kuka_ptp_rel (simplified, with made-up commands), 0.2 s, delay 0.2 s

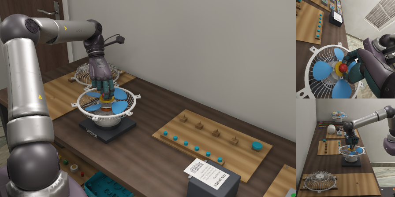R joints -57 50 -44 67 7 101 136, 490 214 153, 0 -1 -100, -48 -88 1, 23, tips 6 28 123, 25 67 125, 5 66 124, -10 43 56, -22 42 51. Torso joints 636. Base. Camera -205 -542 751, 67 53 -52, 64 -77 3

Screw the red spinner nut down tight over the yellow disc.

GRIP(38.0)
SET_thumb({thumb_x 2.1, thumb_y 0.2, thumb_z 0.5})
SET_middle({middle_x 0.5, middle_y -1.0, middle_z 0.0})
SET_ring({ring_x 0.0, ring_y 0.3, ring_z 1.8})
SET_little({little_x 0.9, little_y -1.6, little_z 3.1})
